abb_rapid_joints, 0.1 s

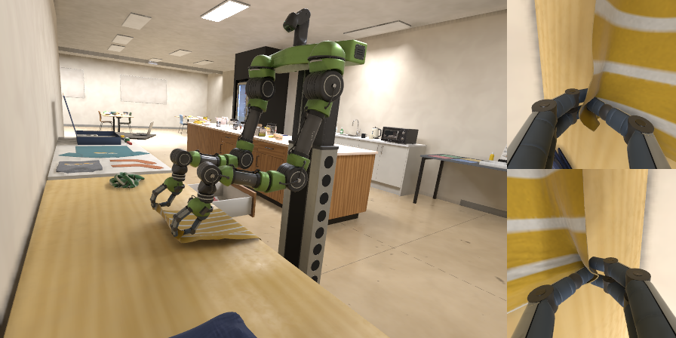R joints -9 10 91 -1 -95 9, 634 -153 872, 72 0 -70, 70 0 72, 0, tips 0 -5 142, 12 5 145, -12 3 144. L joints -9 10 91 -1 -94 9, 635 153 872, 72 0 -69, -69 0 -72, 0, tips 0 3 141, 12 -5 144, -12 -6 144. Torso joints 675. Base. Camera 920 1036 1309, -54 -82 -21, -84 54 7
T_ROB_R: MoveAbsJ [-8.8,10.0,90.6,-0.9,-94.6,8.9], vmax, fine, tool0;
T_ROB_R: g_MoveTo 0.0;
T_ROB_R: Set_thumb [0.0,-5.0,141.8];
T_ROB_R: Set_index [11.5,5.1,144.9];
T_ROB_R: Set_middle [-11.5,3.0,144.1];
T_ROB_L: MoveAbsJ [-8.9,10.0,90.5,-1.2,-94.4,8.8], vmax, fine, tool0;
T_ROB_L: g_MoveTo 0.0;
T_ROB_L: Set_thumb [0.0,2.6,140.9];
T_ROB_L: Set_index [11.5,-4.6,144.2];
T_ROB_L: Set_middle [-11.5,-5.9,143.9];
Set_torso [674.6];
Set_base [0.0,0.0,0.0];

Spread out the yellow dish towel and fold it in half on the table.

T_ROB_R: MoveAbsJ [-8.1,14.7,82.0,-1.2,-89.2,8.2], vmax, fine, tool0;
T_ROB_R: Set_thumb [0.0,14.3,130.2];
T_ROB_R: Set_index [11.5,-12.1,135.7];
T_ROB_R: Set_middle [-11.5,-10.6,136.5];
T_ROB_L: MoveAbsJ [-8.3,14.9,81.7,-1.1,-89.0,7.8], vmax, fine, tool0;
T_ROB_L: Set_thumb [0.0,-13.5,130.7];
T_ROB_L: Set_index [11.5,9.8,136.4];
T_ROB_L: Set_middle [-11.5,8.3,136.8];
Set_base [-0.2,0.0,0.0];
